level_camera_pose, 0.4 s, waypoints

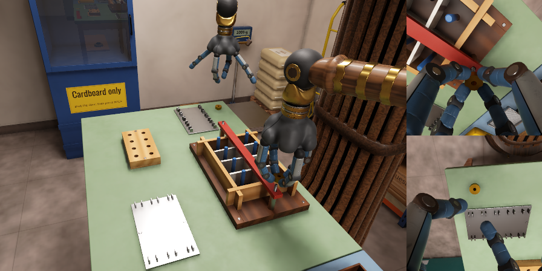R 98 471 1216, 0 100 0, -48 0 -88, 37, tips 0 -28 179, 146 0 157, 0 28 179, -146 0 158. L 218 486 592, 0 100 0, 98 0 22, 22, tips 0 20 179, 21 0 179, 0 -21 179, -21 0 178. Base. Camera 1475, 3 53 84, 100 -5 0
R525618554500600500452500412037t500500500i500500500m500500500r500500500 L554622398500600500598500522022t500500500i500500500m500500500r500500500 B500500500

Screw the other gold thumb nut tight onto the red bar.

Rt500501500i500500501 L554622398500600500598500522007t500487493i481501490m501519489r517500490
